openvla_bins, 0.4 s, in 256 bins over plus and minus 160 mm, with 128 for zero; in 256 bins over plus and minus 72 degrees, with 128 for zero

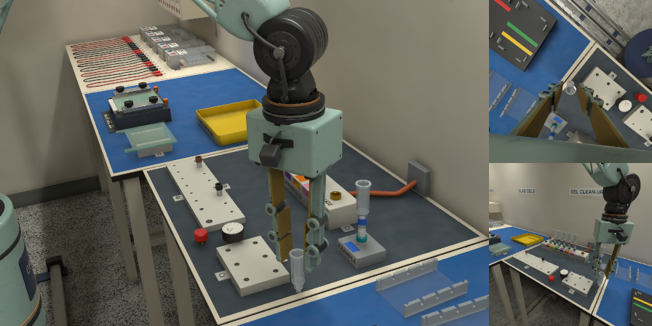R 87 142 876, 7 90 43, -77 -23 59, 41. Base. Camera 600, -7 -90 -44

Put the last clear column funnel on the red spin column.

128 128 128 128 128 127 32 128 128 128
